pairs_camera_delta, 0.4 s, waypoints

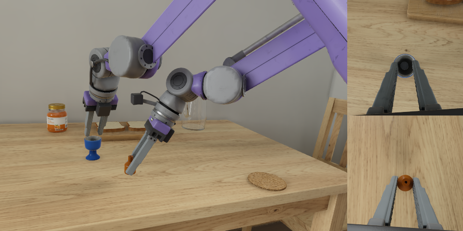R -106 126 609, -55 83 7, -23 -23 95, 27. L -234 46 724, -34 72 60, 83 -6 55, 26. Camera 303, 7 -97 -21

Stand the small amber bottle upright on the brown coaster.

R: position x=+128 y=-18 z=+14 rotation rx=+0.0 ry=-3.3 rz=-0.9 grip=-27 | L: position x=+6 y=-24 z=-11
